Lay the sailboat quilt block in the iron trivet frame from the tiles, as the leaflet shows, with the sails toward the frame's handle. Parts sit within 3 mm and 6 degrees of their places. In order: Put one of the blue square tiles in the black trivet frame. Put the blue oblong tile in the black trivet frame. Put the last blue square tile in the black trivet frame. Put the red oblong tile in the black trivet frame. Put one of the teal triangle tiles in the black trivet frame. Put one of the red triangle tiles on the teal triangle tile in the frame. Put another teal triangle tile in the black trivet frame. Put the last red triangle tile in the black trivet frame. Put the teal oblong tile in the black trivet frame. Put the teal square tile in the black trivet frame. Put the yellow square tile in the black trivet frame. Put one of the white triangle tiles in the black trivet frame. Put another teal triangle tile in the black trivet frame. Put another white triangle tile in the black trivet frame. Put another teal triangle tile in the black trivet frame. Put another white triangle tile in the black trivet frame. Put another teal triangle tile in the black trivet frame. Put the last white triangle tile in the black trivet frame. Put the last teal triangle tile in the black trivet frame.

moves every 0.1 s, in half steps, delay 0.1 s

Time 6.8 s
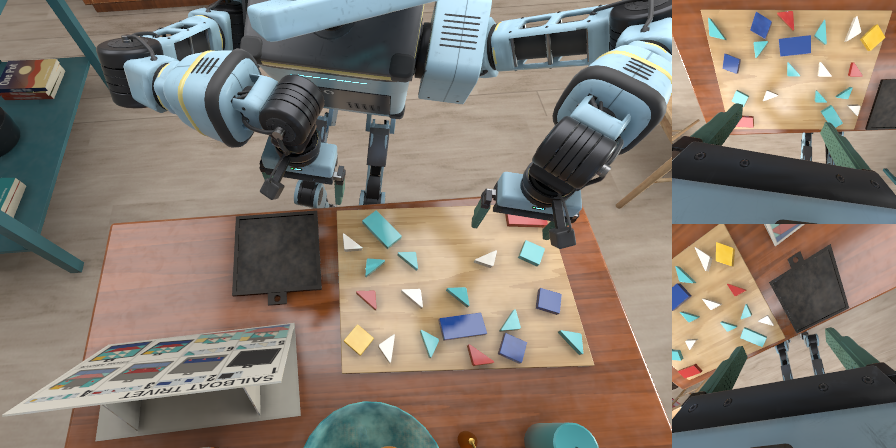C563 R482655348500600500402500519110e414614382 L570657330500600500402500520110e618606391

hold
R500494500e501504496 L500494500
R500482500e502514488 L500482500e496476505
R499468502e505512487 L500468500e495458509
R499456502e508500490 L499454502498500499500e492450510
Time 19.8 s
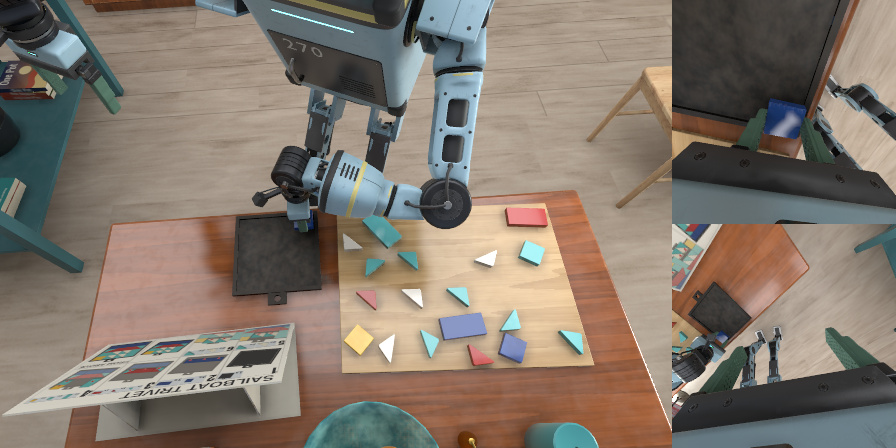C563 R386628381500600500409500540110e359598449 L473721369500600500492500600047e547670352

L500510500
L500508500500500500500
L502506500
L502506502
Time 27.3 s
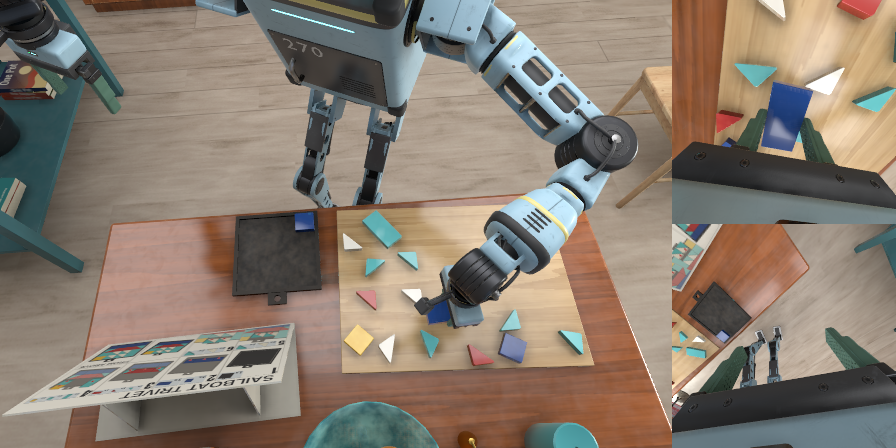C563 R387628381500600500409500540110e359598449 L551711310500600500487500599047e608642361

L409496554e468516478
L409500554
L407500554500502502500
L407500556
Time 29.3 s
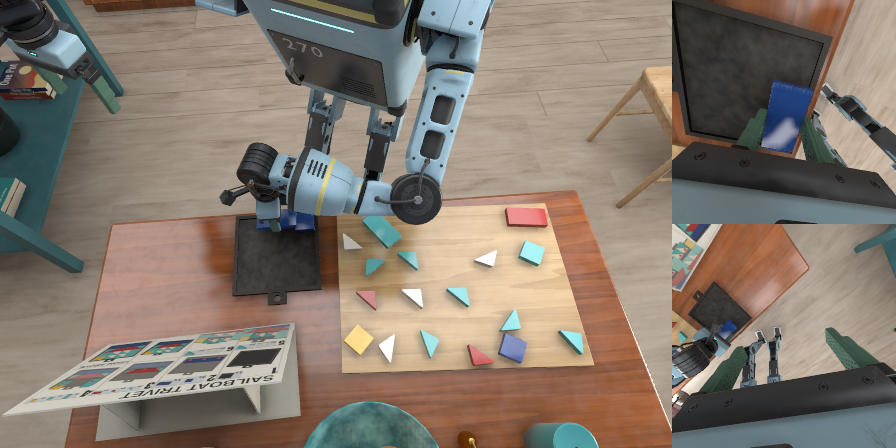C563 R386628381500600500409500540110e359598449 L457715366500600500493500600047e532666352

L496520504
L500510500
hold
hold
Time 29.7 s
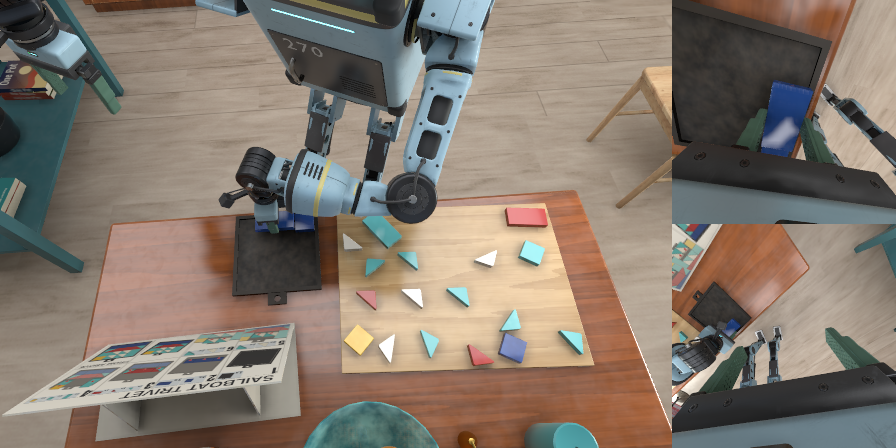C563 R386628381500600500409500540110e359598449 L455719367499600500493500600047e531668353

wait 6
L500500500498500498500
L500502500
L500506500
L500510500
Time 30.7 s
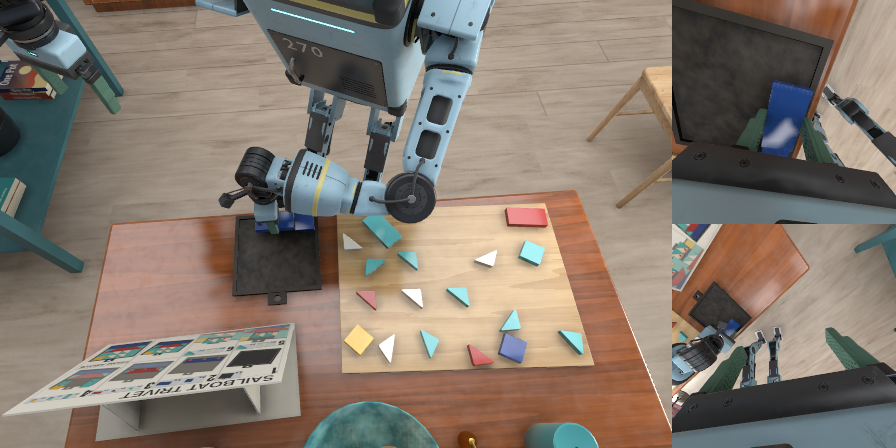C563 R386628381500600500409500540110e359598449 L455719367500600499493501600047e530668353

L500512500
L500510500
L500508500
L500508500
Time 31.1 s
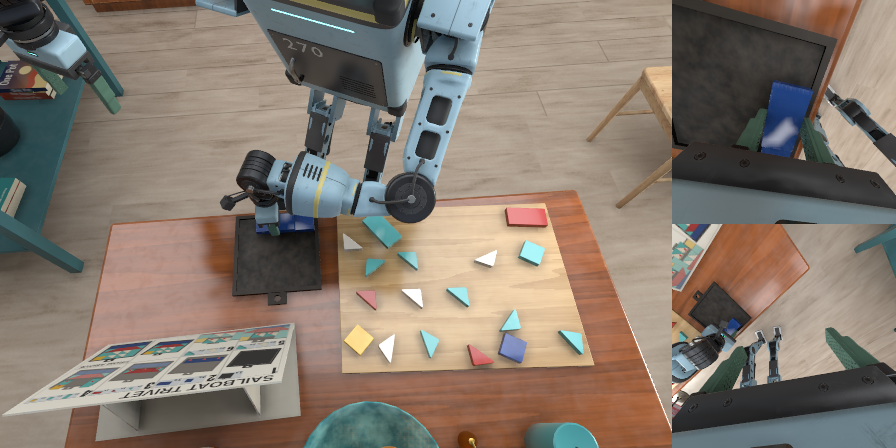C563 R386628381500600500409500540110e359598449 L455722367500600499493501600047e531669354

L502508502
L502506502
L502504502
L502502500
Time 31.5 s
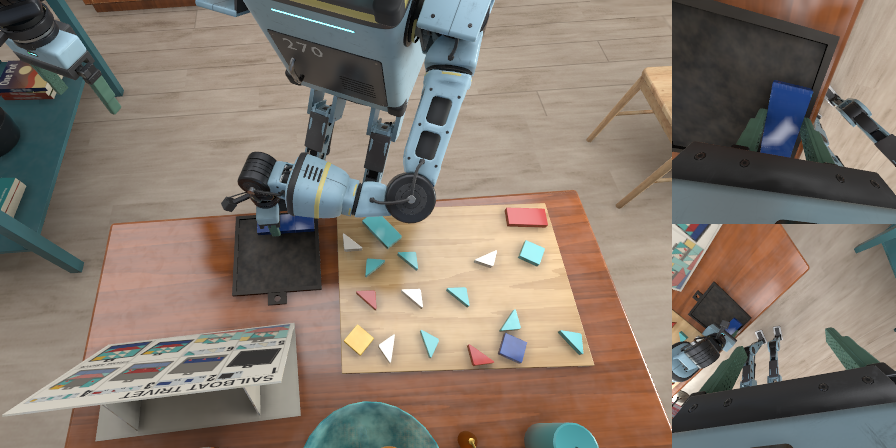C563 R386628381500600500409500540110e359598449 L456723367500600499493501600047e531670355

hold
hold
L500502500500500500512
hold
hold
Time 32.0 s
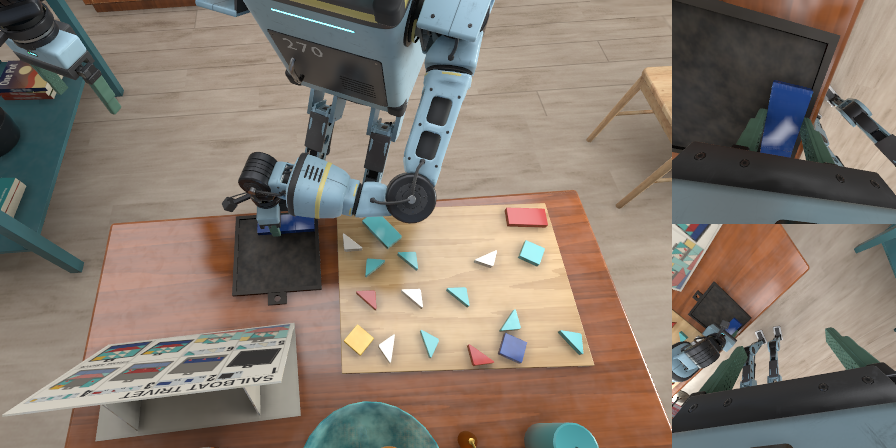C563 R386628381500600500409500540110e359598449 L456723367500600499493501600049e531670355

hold
hold
hold
L502480498
L509458495500498500500
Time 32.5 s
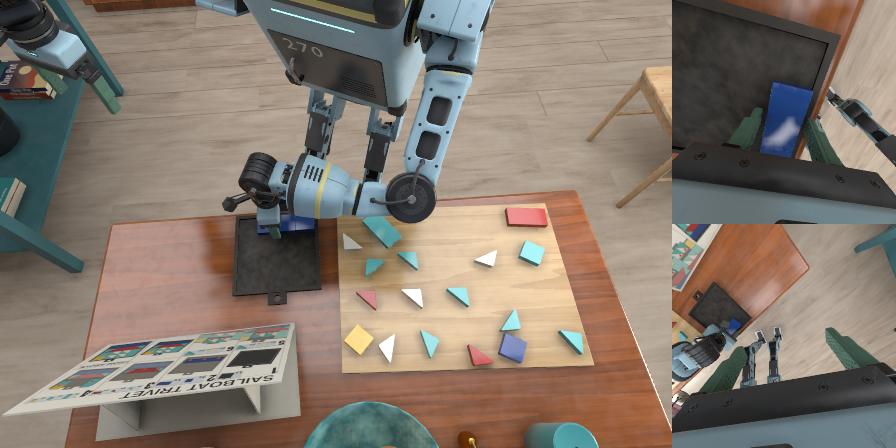C563 R386628381500600500409500540110e359598449 L456723367500600499493501600059e531670355

L528446483500496500500
L552446472500496500500
L573460458500492500500
L586478450502490498500
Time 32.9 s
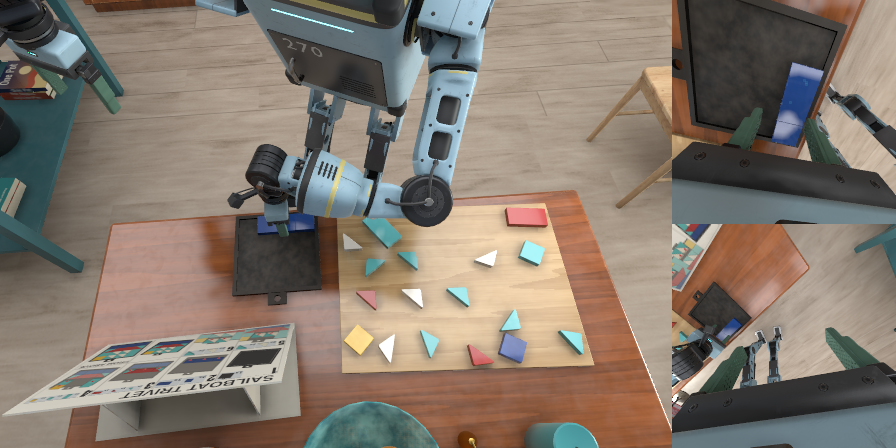C563 R386628381500600500409500540110e359598449 L464712363500600499490501599059e537666351

L593492446502486498500e595484483
L593498446500484500500
L593500446500482500500
L593500446500478500500
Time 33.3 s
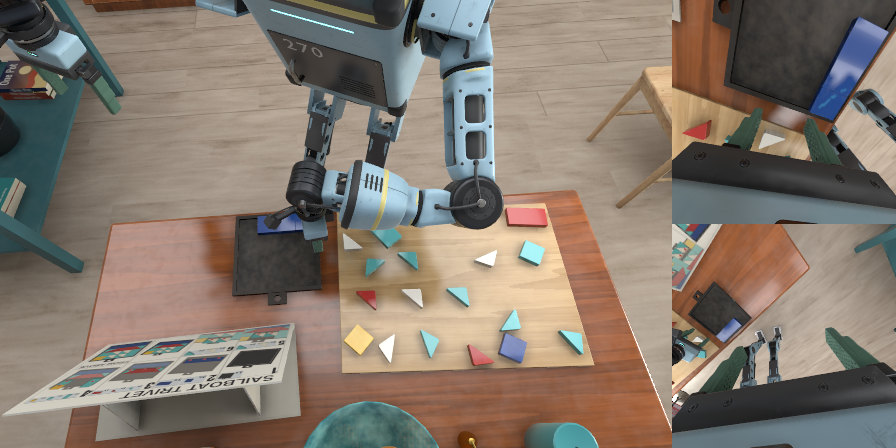C563 R386628381500600500409500540110e359598449 L485710351500600499479500598059e558663347

L593502446500474500500
L593502446500474498500
L593500446500474498500
L593500446500472500500
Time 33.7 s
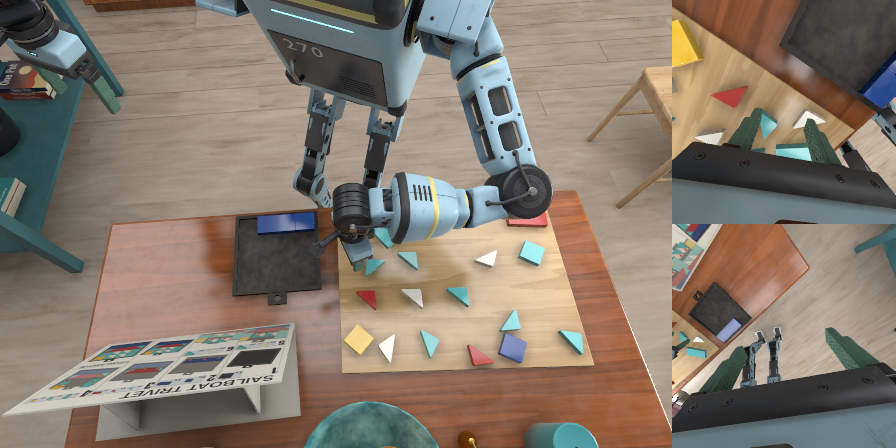C563 R387628381500600499409500540110e359598449 L505710339500600500460501592059e579659350

L595500446500472500500e576464523
L595500446500472500500e570462524
L593500446500472500500e562466525
L593502446500472500500
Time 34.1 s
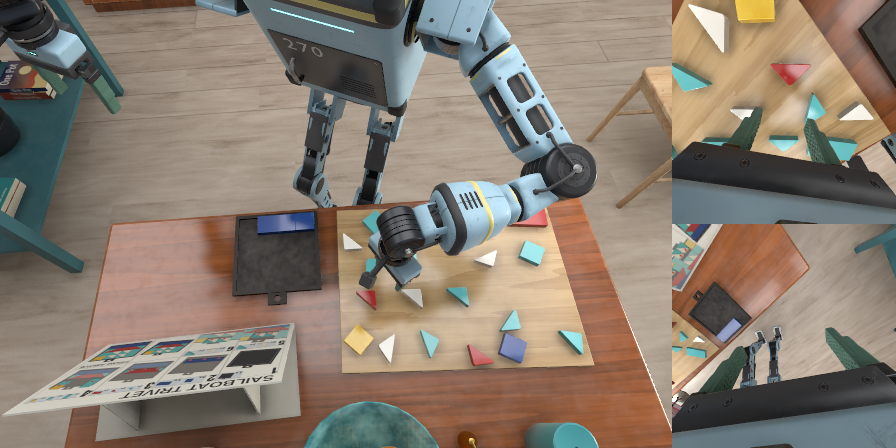C563 R387628381500600500409500540110e359598449 L526710327500600500441500581059e595652355

L593500446500472500500
L593500448500474500500
L593500448500474500500
L593500446500474500500
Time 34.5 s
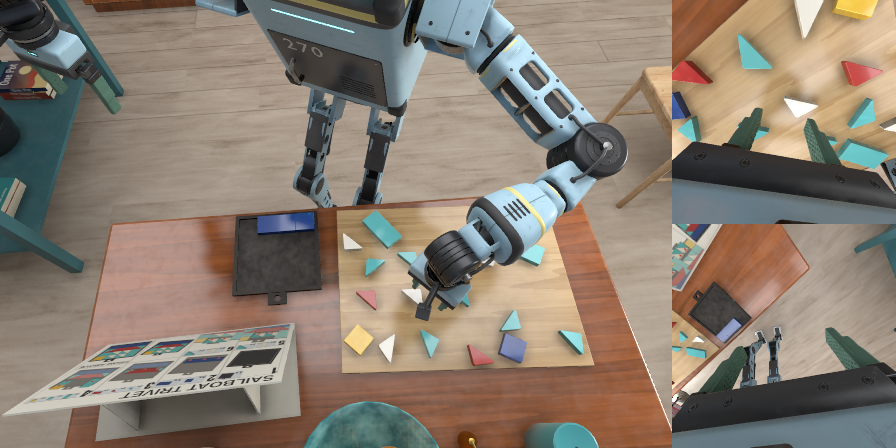C563 R387628381500600500409500540110e359598449 L547710315500600500426500567059e606646360

L593500446500476500500
L593500446500478498500
L593500446500480498500
L591502448500484500500
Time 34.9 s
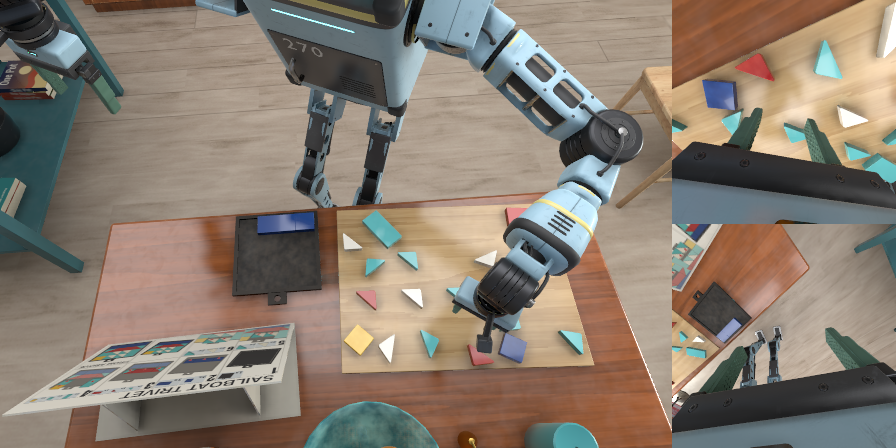C563 R387628381500600500409500540110e359598449 L568710303501600501415500552059e611642364

L584506453498488500500
L573512458498490500500e495496493
L554520468500492500500
L537526478
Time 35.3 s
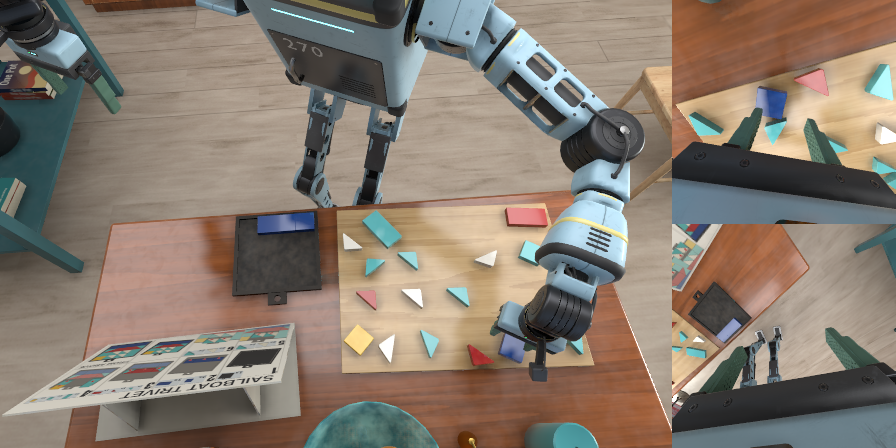C563 R387628381500600499409500540110e359598449 L586712293500600500410500544059e611641363

L517528490
L506520497498498498500
L500512500
hold
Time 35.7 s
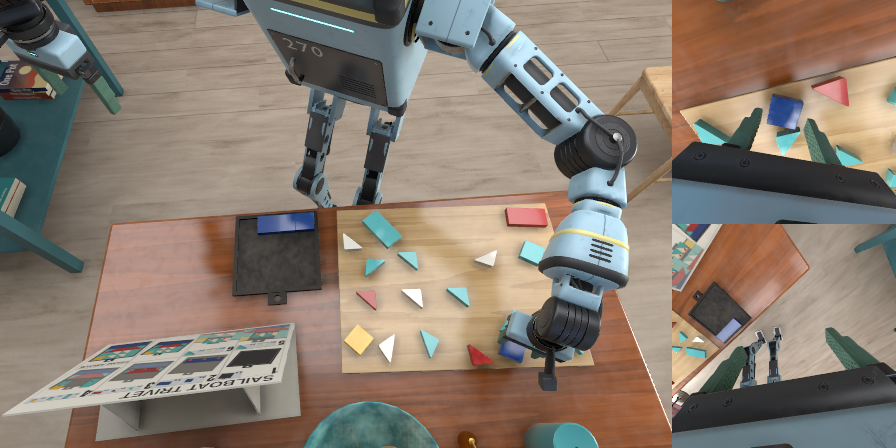C563 R386628381500600500409500540110e359598449 L589717291501600500409501542059e609643362

hold
hold
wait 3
L502508500500502502500
L502518500
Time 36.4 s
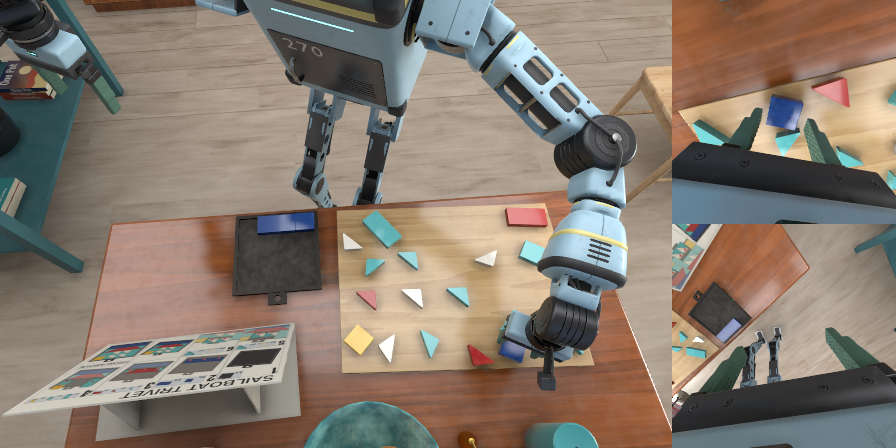C563 R386628381500600500409500540110e359598449 L589717290501600500410501543059e609643362

L500524500
L500522500
L500516500
L500508500
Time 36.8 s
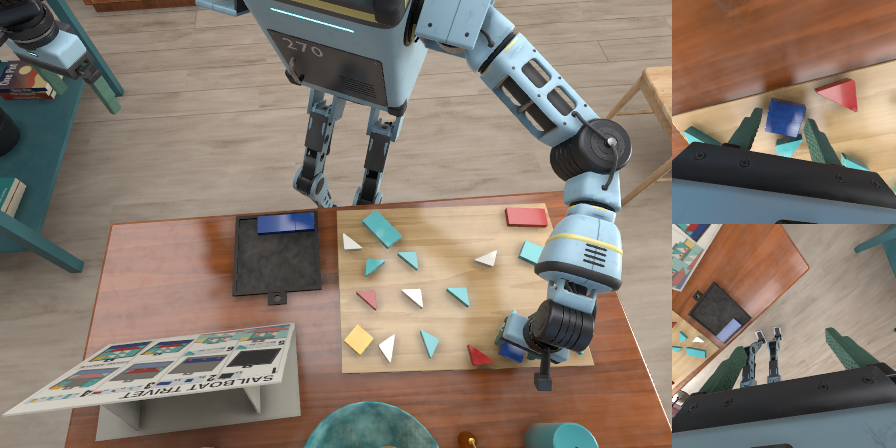C563 R386628381500600500409500540110e359598449 L589722291500600500410500543059e608645362

L500504500
hold
hold
hold
L500500500500500500484
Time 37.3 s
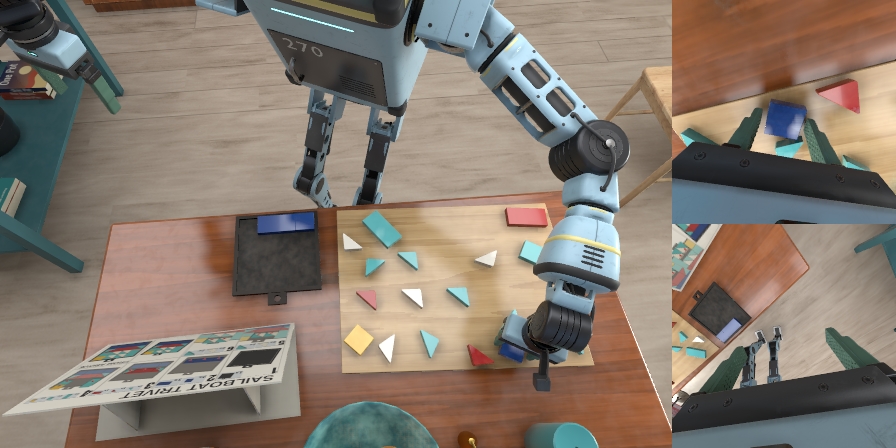C563 R386628381500600500409500540110e359598449 L589723291500600500410500543059e608646362

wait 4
L500500500500500500495
hold
hold
L498482502
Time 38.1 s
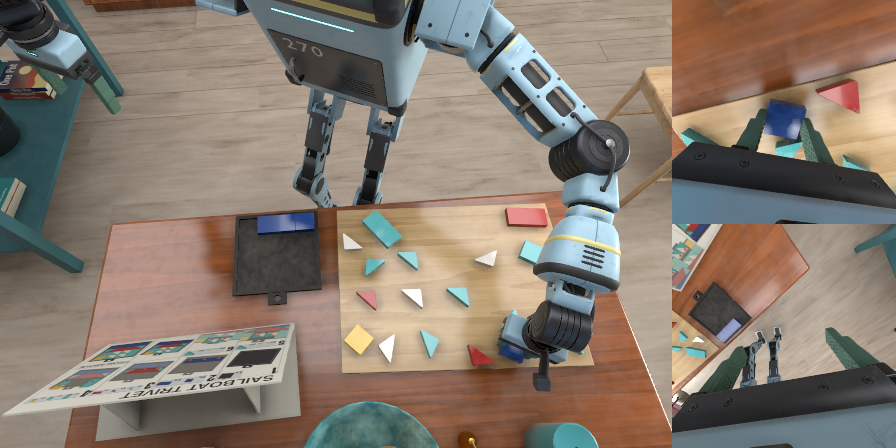C563 R386628381500600500409500540110e359598449 L589723291500600500410500543047e608646362

L491464505
L474450513
L455446521500502500500
L434458533500506500500
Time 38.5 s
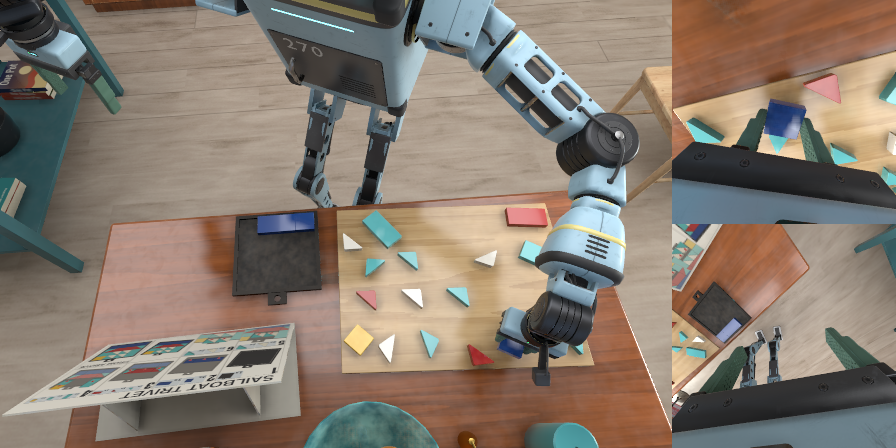C563 R387628381500600500409500540110e359598449 L585715293500600500410500543047e610643363

L417474541502508500500
L408490546502508500500
L406496546500510502500
L406500546500514502500e485512488
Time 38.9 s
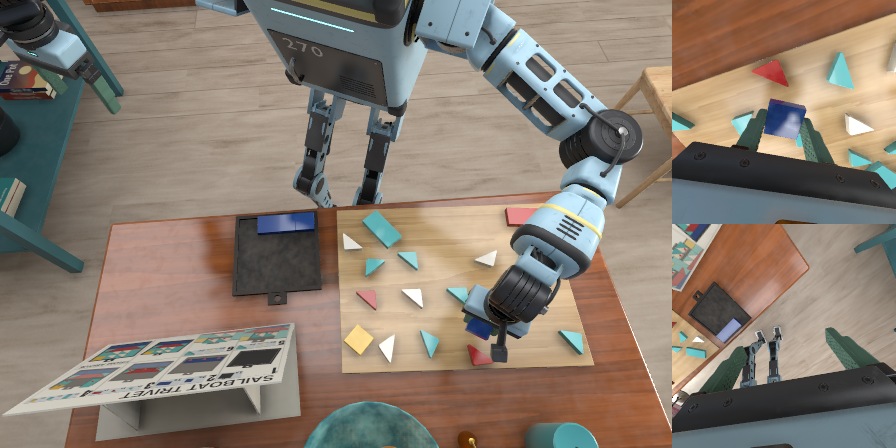C563 R386628381500600500409500540110e359598449 L567710302500600500413500549047e611641364

L406500546500516500500e478512481
L406500546502518500500
L406500546502520500500
L408500546500522500500
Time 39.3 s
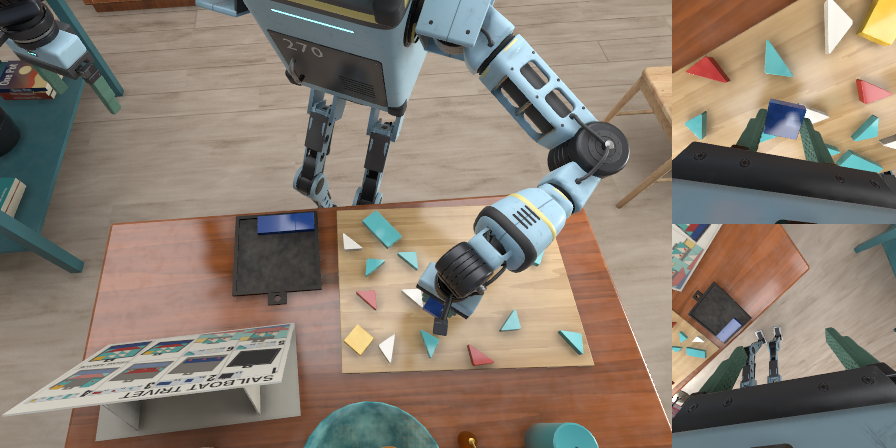C563 R386628381500600500409500540110e359598449 L546710312500600500420500560047e606645360

L408500546500524500500
L406500546500526500500
L406500546500526500500
L408498546500524500500
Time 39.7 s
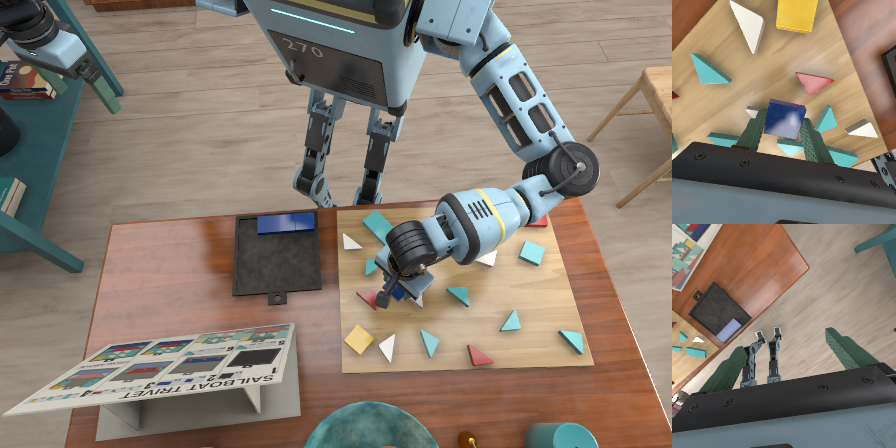C563 R387628381500600500409500540110e359598449 L525710323500600500433500574047e596651355

L408498546502524502500e434520474
L406500546500526500500
L406500546500526500500
L406500546500524500500
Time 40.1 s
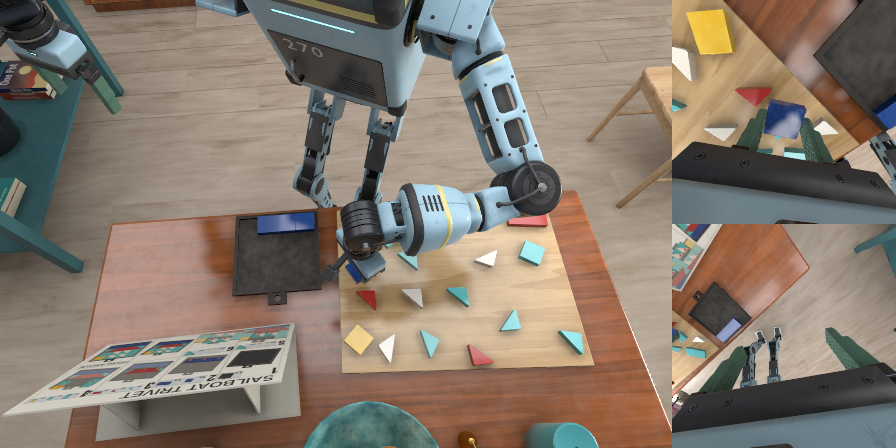C563 R387628381500600500409500540110e359598449 L504710333500600500448500586047e581657349

L408500546500524500500
L408498548500526500500
L406498546500524502500
L406500548500522502500e410504498
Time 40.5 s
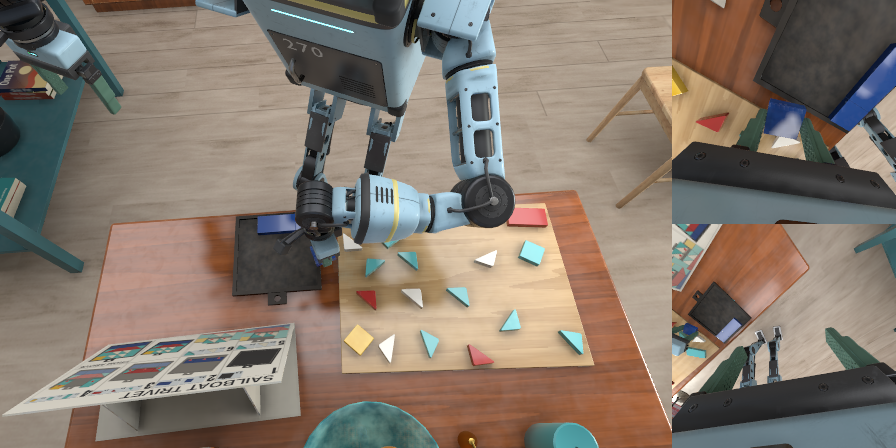C563 R387628381500600500409500540110e359598449 L483710343500600500465500594047e562661347

L408500548500522500500
L408498546500520500500
L408500546500518500500
L408500546500516502500
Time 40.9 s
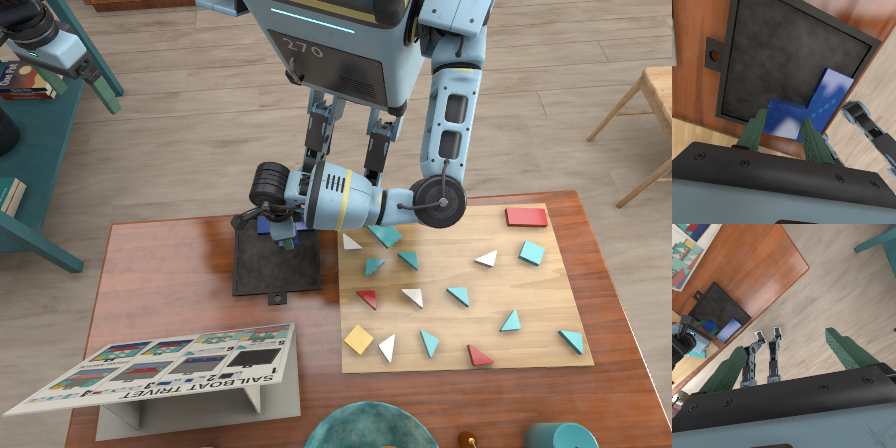C563 R386628381500600500409500540110e359598449 L463710354500600501481500598047e541662347

L410502546500512502500
L419508541500510500500
L430514534500508500500
L449522524500506502500
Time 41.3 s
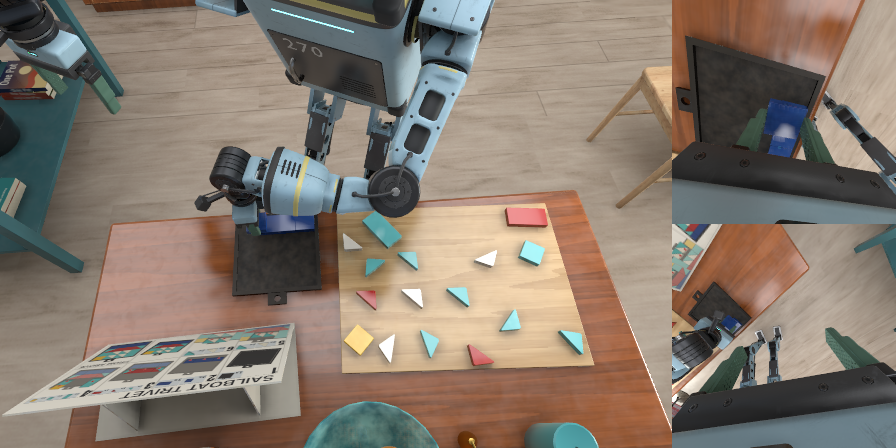C563 R386628381500600500409500540110e359598449 L444711363500600501490499600047e521662353

L468530516500504502500
L485528508
L496520504
L500510500
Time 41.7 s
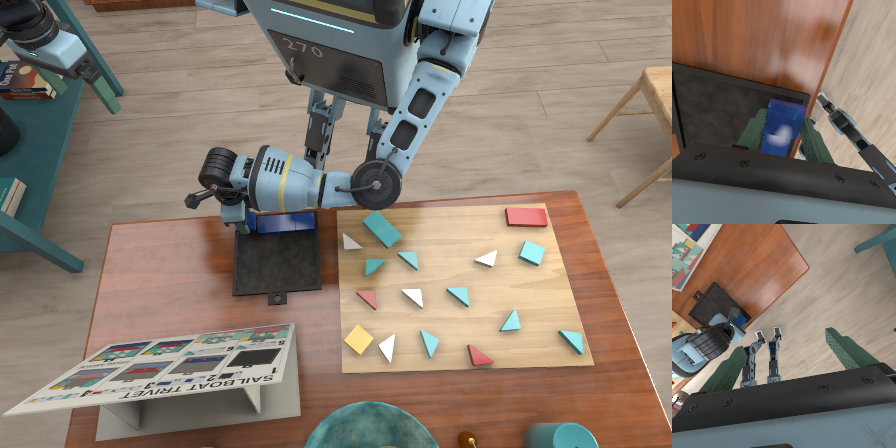C563 R386628381500600500409500540110e359598449 L437717366500600501492499600047e514663358

hold
hold
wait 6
L500502500498502498500
L500506500
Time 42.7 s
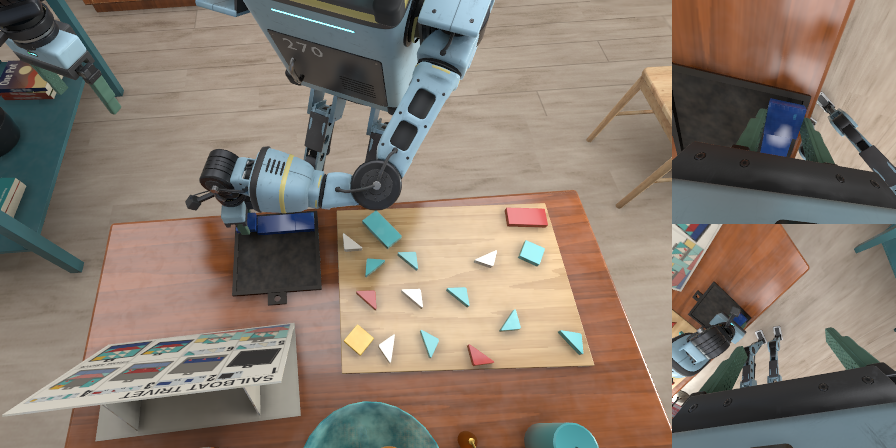C563 R386628381500600500409500540110e359598449 L438718366500600501492499600047e514664358

L500510500
L500512500
L500512500
L500510500
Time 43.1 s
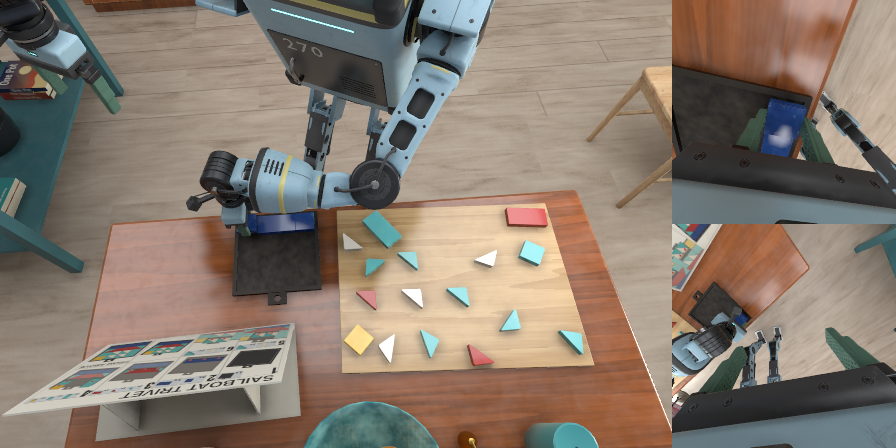C563 R386628381500600500409500540110e359598449 L438720366501600500493500600047e514664359

L500510500
L500510500
L500508500
L500504502
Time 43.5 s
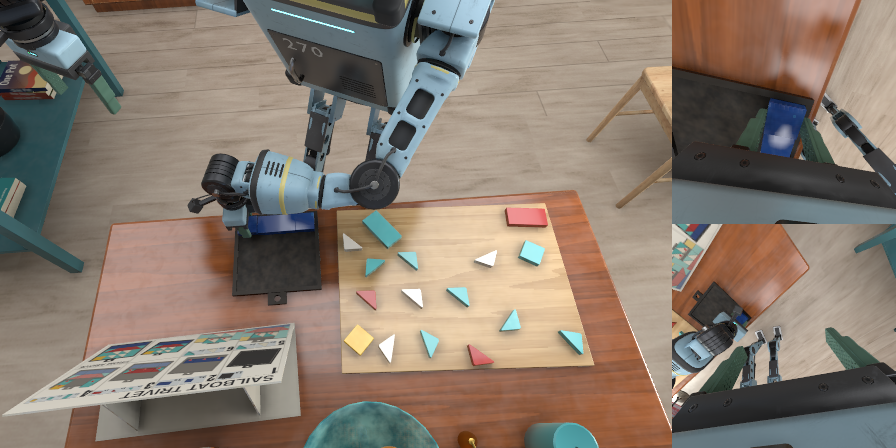C563 R386628381500600500409500540110e359598449 L437723366501600500493500600047e514665360

L500504502e500496496
hold
hold
hold
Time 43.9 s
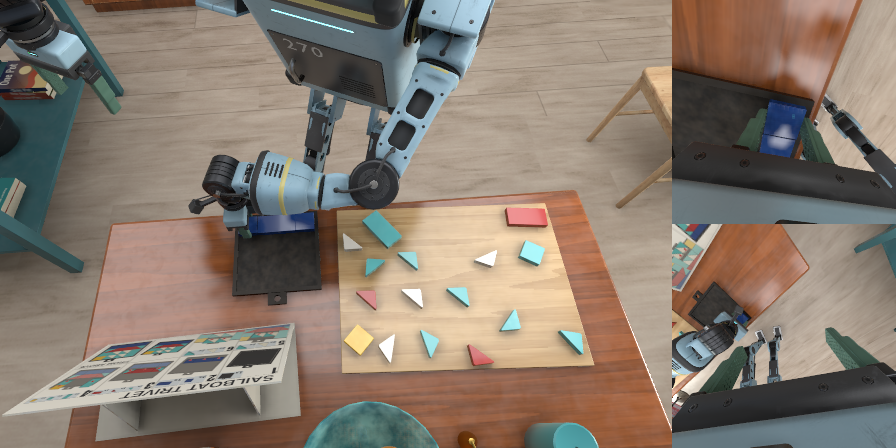C563 R386628381500600500409500540110e359598449 L437724366500600500493500600047e514665359

L500500500500500500540
L500500500500500500540
L500500500500500500540
L500500500500500500540
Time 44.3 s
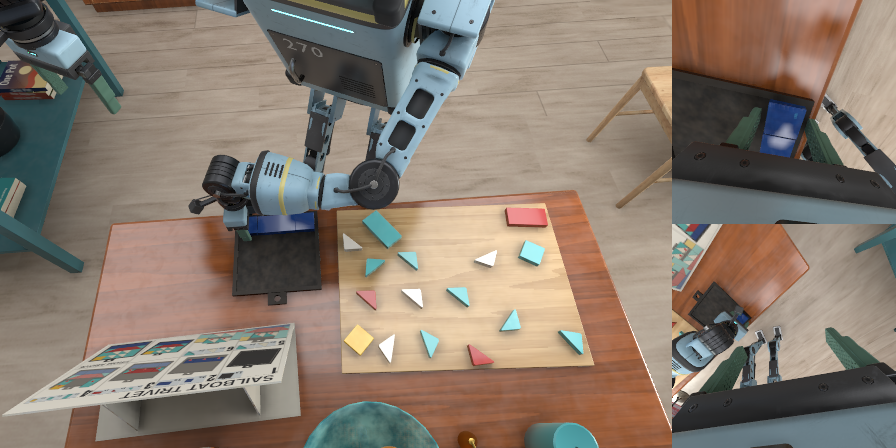C563 R386628381500600500409500540110e359598449 L437724366500600500493500600069e514665359

L500500500500500500530
hold
hold
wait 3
L502480498
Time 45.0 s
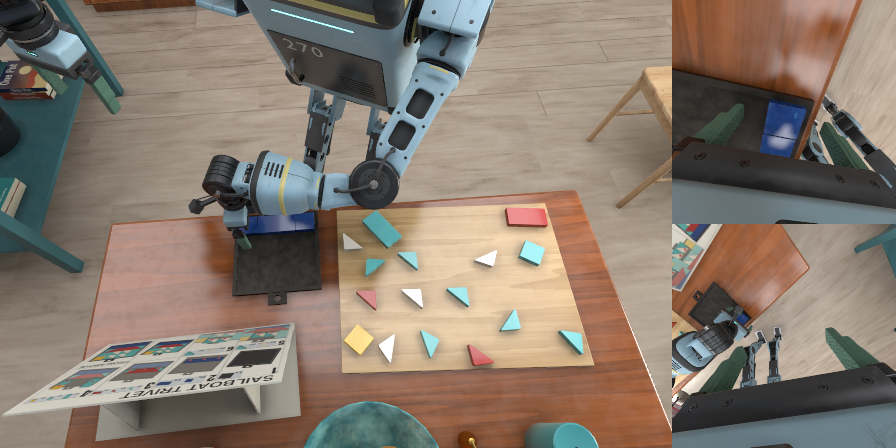C563 R386628381500600500409500540110e359598449 L437724366500600500493500600107e514665359

L510460497
L533446494500496500500
L559444491500494500500
L584460484500492500500
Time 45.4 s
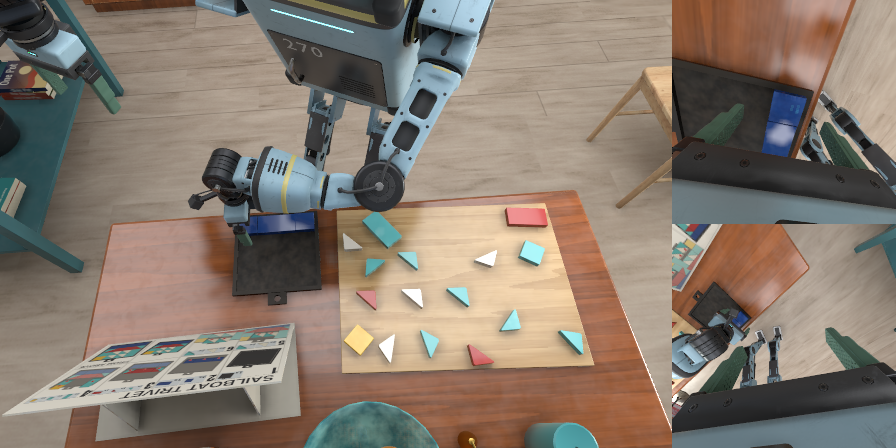C563 R386628381500600500409500540110e359598449 L441716366500600500492500600107e517663356

L601480481500488500500
L609494482500484500500
L609500482502482498500e605504480
L609502482502478498500
